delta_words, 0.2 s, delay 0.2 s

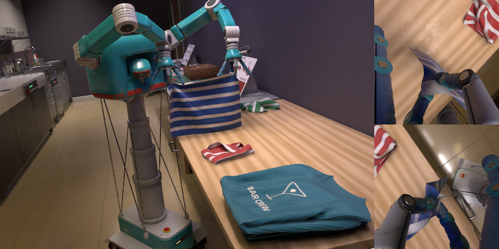R -122 268 1607, 1 95 -32, -32 30 90, 0, tips 0 -6 120, 75 0 122, 0 2 119, -76 0 121. L 209 271 1675, -3 95 -31, 19 -30 -93, 0, tips 0 6 120, 83 0 119, 0 -2 119, -83 0 119. Base. Camera 1357, -3 29 96, 99 11 0

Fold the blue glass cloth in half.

R right 5 down 31 near 31 tipaway 1 ccw 6 tipright 4t500523481i500500500m500471471r500500500 L right 6 down 31 near 32 tipaway 0t500479483i502500499m500527473r499500499 B500500500
